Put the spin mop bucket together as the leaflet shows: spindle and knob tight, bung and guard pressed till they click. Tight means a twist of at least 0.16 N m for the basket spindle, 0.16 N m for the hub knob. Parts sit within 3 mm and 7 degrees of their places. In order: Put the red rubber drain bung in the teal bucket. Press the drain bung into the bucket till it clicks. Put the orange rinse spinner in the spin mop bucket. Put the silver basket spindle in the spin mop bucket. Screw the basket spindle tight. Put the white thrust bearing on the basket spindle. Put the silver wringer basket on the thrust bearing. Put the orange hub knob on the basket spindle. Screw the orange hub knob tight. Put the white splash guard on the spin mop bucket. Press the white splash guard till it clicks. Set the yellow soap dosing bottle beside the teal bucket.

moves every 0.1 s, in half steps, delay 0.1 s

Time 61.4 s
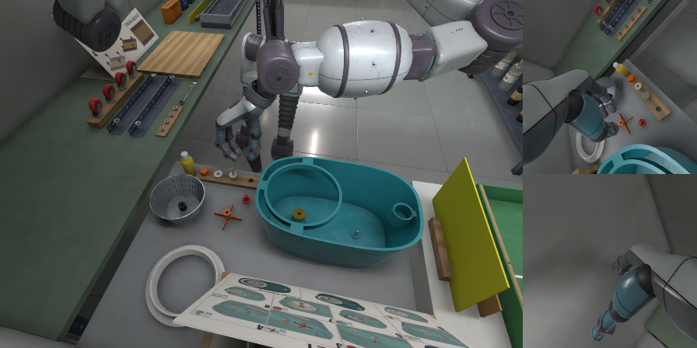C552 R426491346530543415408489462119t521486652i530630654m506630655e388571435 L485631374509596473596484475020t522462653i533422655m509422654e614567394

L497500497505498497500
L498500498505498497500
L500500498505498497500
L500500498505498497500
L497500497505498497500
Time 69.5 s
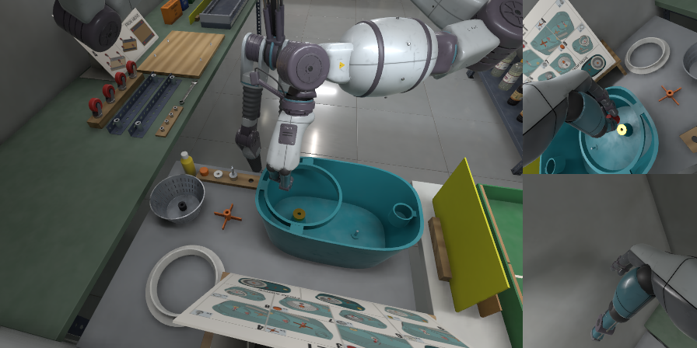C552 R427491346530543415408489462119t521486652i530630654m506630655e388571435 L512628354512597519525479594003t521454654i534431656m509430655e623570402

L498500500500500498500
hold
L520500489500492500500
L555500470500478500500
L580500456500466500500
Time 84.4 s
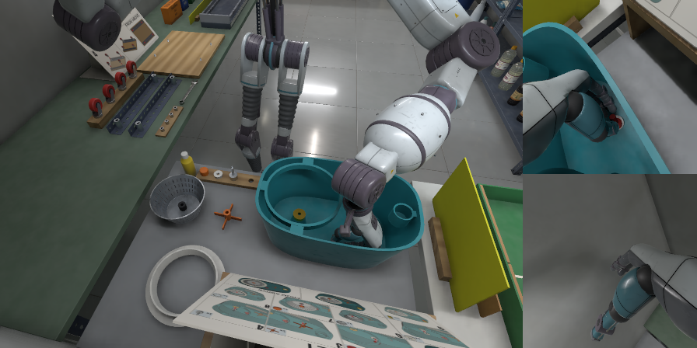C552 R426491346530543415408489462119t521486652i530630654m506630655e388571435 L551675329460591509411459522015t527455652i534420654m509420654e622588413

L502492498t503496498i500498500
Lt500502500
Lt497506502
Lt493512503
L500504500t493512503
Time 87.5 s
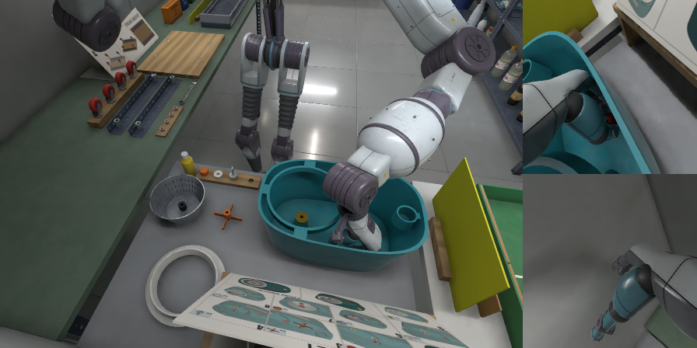C552 R426491346530543415408489462119t521486652i530630654m506630655e388570435 L549673325467594509409466521027t522466653i534418654m509418654e617589410

L496500511t500495500i500504500m500505500
L496500509t500499500i499500500m500501500
L494500510500498500500t500497499i500501500m500502499
L494500510t500499500m500501500
Lt500499500i500501500
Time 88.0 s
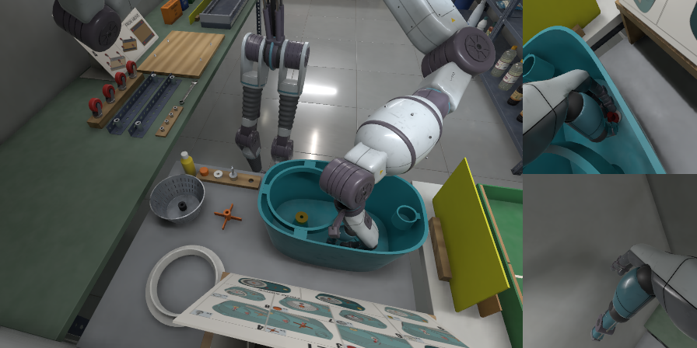C552 R426491346530543415408489462119t521486652i530630654m506630655e388571435 L548673328467594509408466521017t521460653i534422654m509423654e618589410

Lt500498500m500501500
Lt500500501i500501500m500501500
Lt500499500
Lm500501500
Lt500495500i500504500m500504500
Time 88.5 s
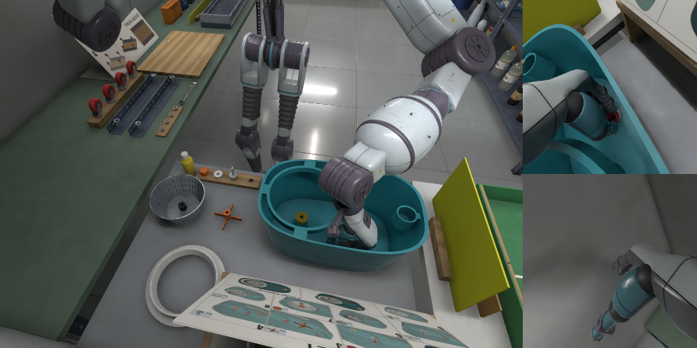C552 R426491346530543415408489462119t521486652i530630654m506630655e388571435 L548673328467594509408466521016t521460653i534423654m509424654e618589410

Lt500495500i500504500m500505500
Lt500495500i500505500m500505500
Lt500495500i500505500m500505500
Lt499500500i500501500m500505500
Li500499500m500505500
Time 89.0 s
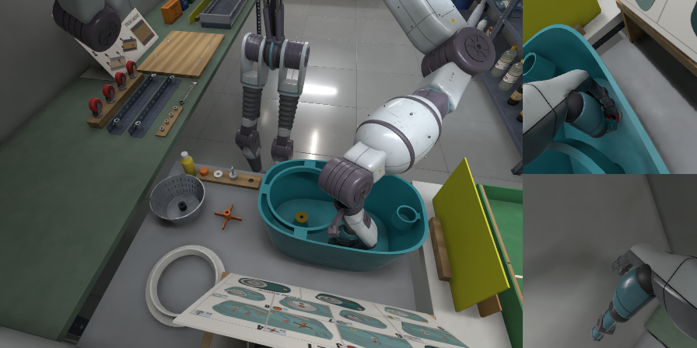C552 R426491346530543415408489462119t521486652i530630654m506630655e388571435 L548673328467594509408466521005t521455654i534428655m509431655e618589410

Lt500496498i499502499m500501499
Lt501494498i499503499
hold
Li500504499m500501499
hold
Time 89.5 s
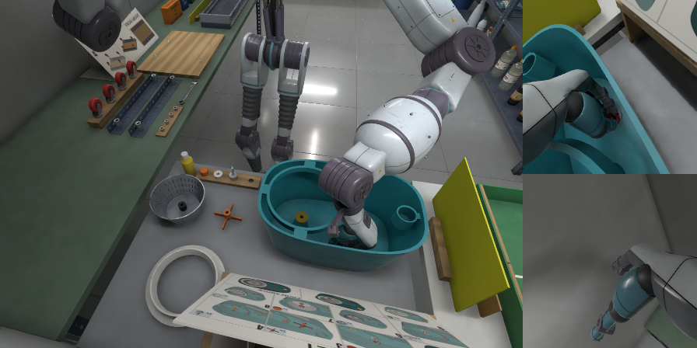C552 R426491346530543415408489462119t521486652i530630654m506630655e388571435 L548673328467594509408466521003t521453653i534427655m509432654e618589410

hold
L502498500500500498500
L502496498
L502494498500502498500
L502496498500502498500
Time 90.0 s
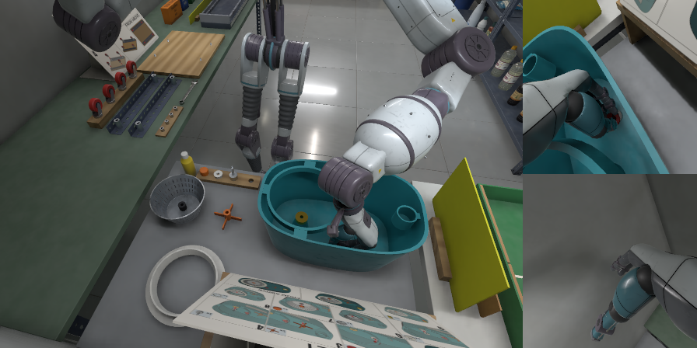C552 R426491346530543415408489462119t521486652i530630654m506630655e388571435 L548672328468594509408467521003t521453653i534428655m509433653e618589410

L502498498
hold
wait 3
Lm500500501
L500498500
hold
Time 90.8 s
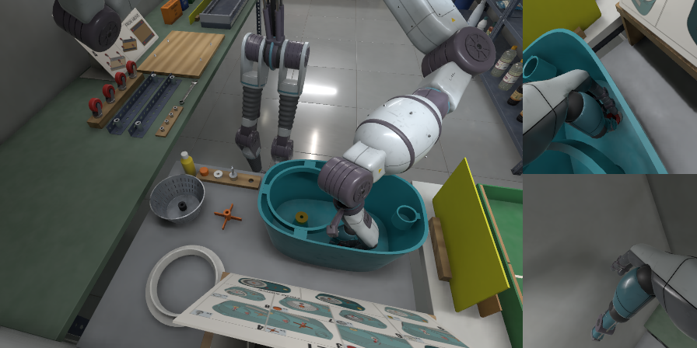C552 R426491346530543415408489462119t521486652i530630654m506630655e388571435 L548672327469595509408467522003t521453653i534428655m509433654e618589410

hold
hold
L502500500499500496500
L502500500497500495500
L500500500497500495500
L500500500499500494500
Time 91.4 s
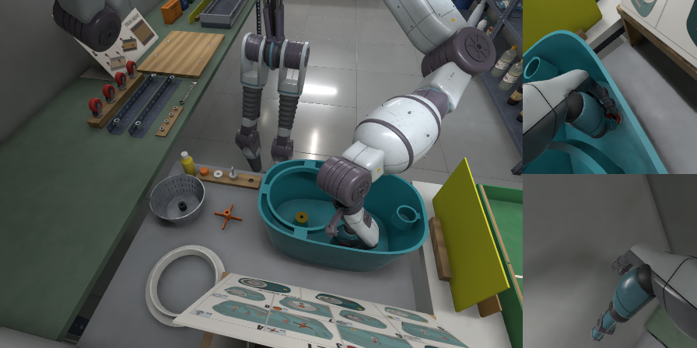C552 R426491346530543415408489462119t521486652i530630654m506630655e388571435 L549672327471595507407470522003t521453653i534428655m509433654e617589410

L502500500499500494500
L502500500499498494500
L502502500499498494500
L500500500499500494500
L500500500499500494500
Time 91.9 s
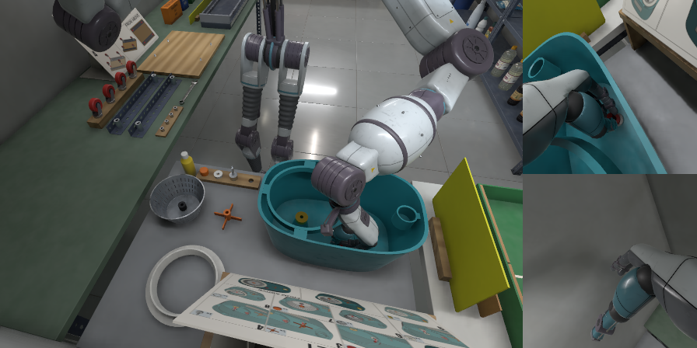C552 R426491346530543415408489462119t521486652i530630654m506630655e388571435 L550672327476597506406475522003t521453653i534428655m509433654e616589409

L502500500497500495500
hold
hold
hold
L500502500
L500506500502500502500
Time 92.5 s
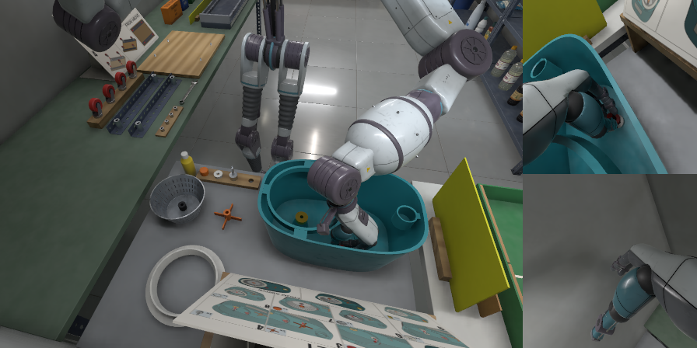C552 R426491346530543415408489462119t521486652i530630654m506630655e388571435 L550672327479598505405478522003t521453653i534428655m509433654e615589409

L500508500
L500506500
L500506502
L500506502
L500506502
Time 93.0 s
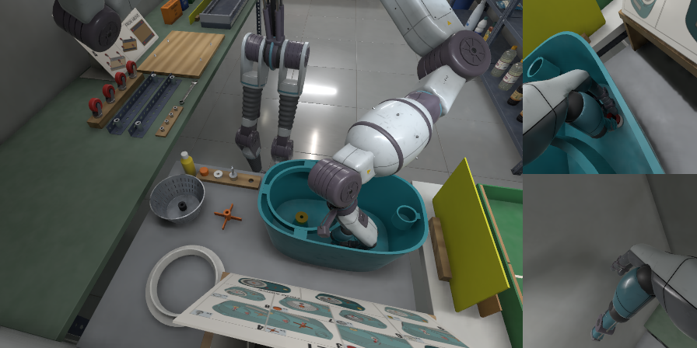C552 R426491346530543415408489462119t521486652i530630654m506630655e388571435 L550673327478597506405477522003t521453653i534428655m509433654e615590409

L498508500
hold
hold
L500500500
R500500500
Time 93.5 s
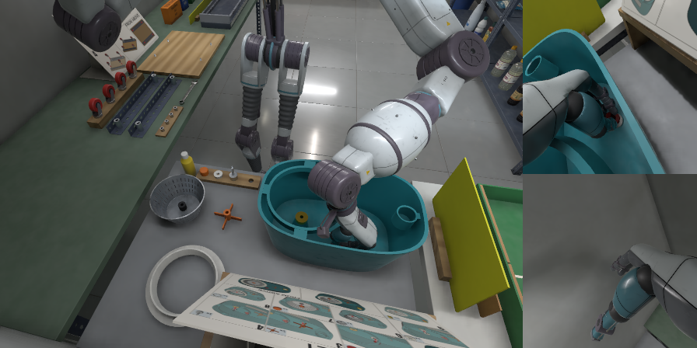C552 R426491346530543415408489462119t521486652i530630654m506630655e388571435 L550674327478597506405477522002t521453653i534428655m509433654e615590409

hold
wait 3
Lt501498500m500500499
Lt500499500i500501500
Lt500500499i500499500m500499500
Lt500501500
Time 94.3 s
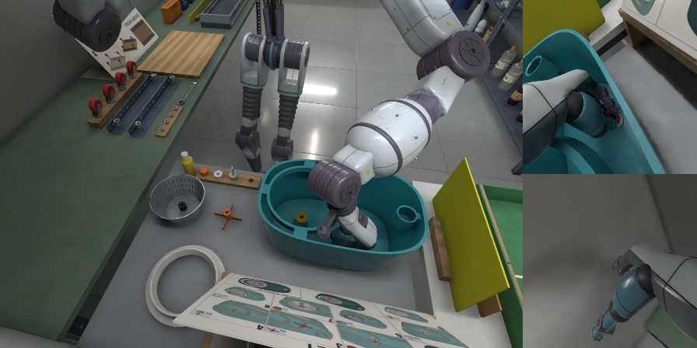C552 R426491346530543415408489462119t521486652i530630654m506630655e388571435 L550674327478597506405477522003t521453653i535428655m509433654e615590409

Lt500501500i500499500m500499501
Lt500502500i500499500m500498500
Lt500502500i500497500m500497500
Lt500506500i500494499m500491500
Li499495499m500489500
